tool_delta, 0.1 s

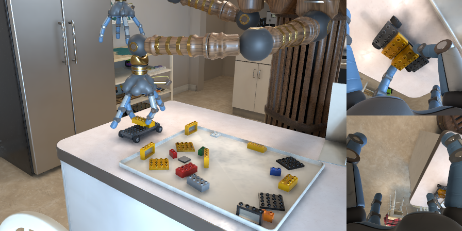R -255 206 1683, 0 100 0, 37 0 -93, 195, tips 0 -110 179, 109 0 179, 0 109 179, -109 0 179. L -125 453 1196, -1 100 0, 77 0 -63, 60, tips 0 40 179, 133 0 168, 0 -40 179, -137 0 166. Base. Camera 1439, 0 35 94, 100 -1 0

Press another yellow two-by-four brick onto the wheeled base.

R500500500500500500500r500500500 L501499507500500500485t500497499i500500500m500504499r498500499 B500500500
